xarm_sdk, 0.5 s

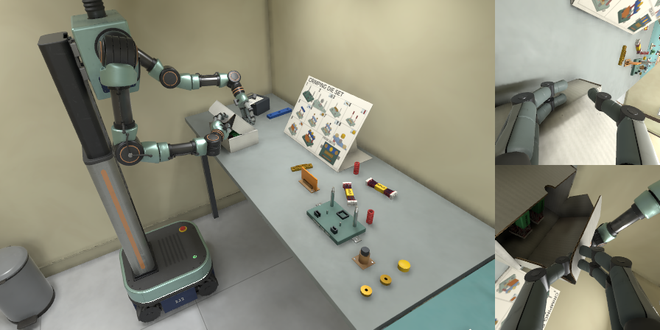R 446 -64 162, 57 82 -2, -46 35 82, 0, tips 0 -8 145, 12 10 146, -12 7 146. L 599 -7 85, 5 -69 -72, -4 -73 69, 31, tips 0 24 145, 12 -23 146, -12 -24 147. Base. Camera 18 -1342 815, 31 77 -56, 90 -42 -9
right.set_servo_cartesian([446.2, -63.6, 162.5, 91.7, 35.2, 145.9])
right.set_gripper_position(0)
right.move_thumb(0.0, -8.1, 145.4)
right.move_index(11.5, 9.8, 146.1)
right.move_middle(-11.5, 6.7, 145.9)
left.set_servo_cartesian([599.0, -6.8, 85.0, 136.6, -3.7, 0.4])
left.set_gripper_position(206)
left.move_thumb(0.0, 24.1, 145.3)
left.move_index(11.5, -22.7, 146.2)
left.move_middle(-11.5, -24.3, 146.7)
base.move(0.0, 0.0, 0.0)

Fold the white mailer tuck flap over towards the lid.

right.set_servo_cartesian([456.3, -62.7, 154.5, 83.6, 45.5, 139.3])
right.move_thumb(0.0, 4.4, 139.7)
right.move_index(11.5, -2.1, 142.2)
right.move_middle(-11.5, 0.4, 143.1)
left.set_servo_cartesian([596.5, -9.0, 84.1, 136.1, -3.1, 0.9])
left.set_gripper_position(188)
left.move_thumb(0.0, 25.0, 146.0)
left.move_index(11.5, -22.8, 146.2)
left.move_middle(-11.5, -19.3, 145.7)
